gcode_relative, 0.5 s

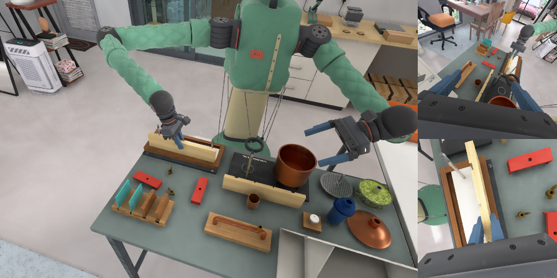R 649 -354 843, 7 34 -94, 98 -21 -1, 15. L 824 76 1068, 7 -86 -50, -99 -10 3, 110. Base. Camera 1319 -223 1525, -73 -2 -69, -8 99 6

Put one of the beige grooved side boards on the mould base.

T1 G91 G1 X0.1 Y0.3 Z-2.9 A0.0 B0.0 C0.0 S0.0
